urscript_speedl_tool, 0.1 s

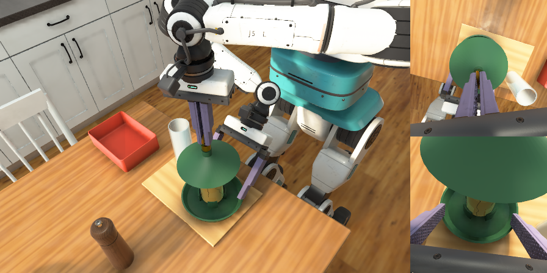R -14 652 483, -50 69 -52, -72 0 70, 128. L -43 456 455, 0 100 0, -95 0 32, 6. Base. Camera 1450, -7 70 71, 100 9 0

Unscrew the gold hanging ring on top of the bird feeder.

speedl(in_tool([0.000, 0.000, 0.000, 0.00, 0.00, 0.00]), a=5) # right
rq_move(0) # right
speedl(in_tool([0.000, 0.000, 0.000, 0.00, 0.00, -2.03]), a=5) # left
rq_move(254) # left
set_base([0.000, 0.000, 0.00])
